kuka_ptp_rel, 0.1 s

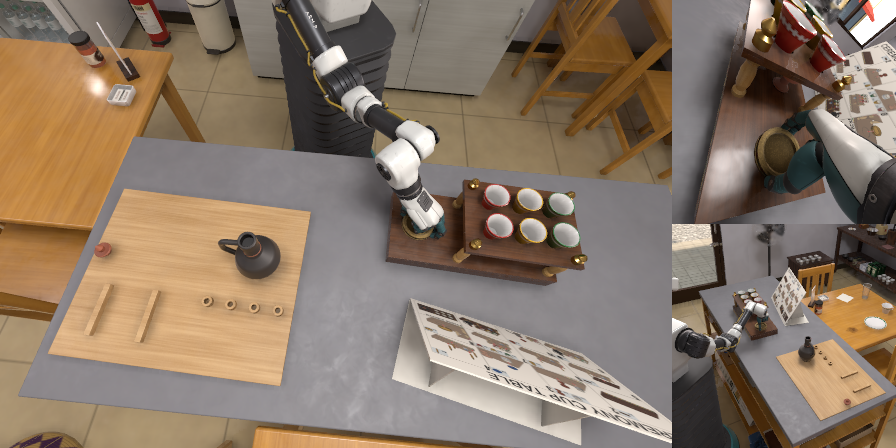R joints 51 -10 62 7 -77 -22, 675 -88 62, 1 0 -100, 88 48 1, 77, tips 16 3 124, 24 94 125, 6 94 125, -10 43 56, -22 42 51. Torso joints 348. Base. Camera 870 -442 791, -35 20 -91, 44 90 3

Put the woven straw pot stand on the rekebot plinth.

GRIP(79.1)
SET_thumb({thumb_x 0.8, thumb_y -17.3, thumb_z 0.1})
SET_index({index_x 0.5, index_y 8.6, index_z -0.8})
SET_middle({middle_x 0.0, middle_y 9.6, middle_z 0.3})
